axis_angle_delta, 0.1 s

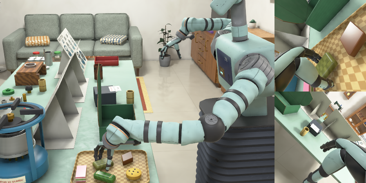R 275 -419 1003, 0 0 -100, 100 0 0, 81, tips 13 -10 103, 18 89 104, 3 90 105. L 643 298 802, 18 9 -98, -45 89 0, 59, tips 13 -5 105, 18 -76 106, 4 -77 105. Base. Camera 591 1326 1468, -7 -93 -35, -100 7 0

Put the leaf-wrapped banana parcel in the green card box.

right position: 0.0 0.0 0.0; rotation: 1.00 -0.05 -0.07 0.1
left position: 0.1 0.0 0.0; rotation: 0.69 -0.61 0.39 0.1; gripper: 5.5; thumb: 0.0 -0.3 0.0; index: 0.0 0.3 0.0; middle: 0.0 0.4 0.0
base: 0.0 0.0 0.0
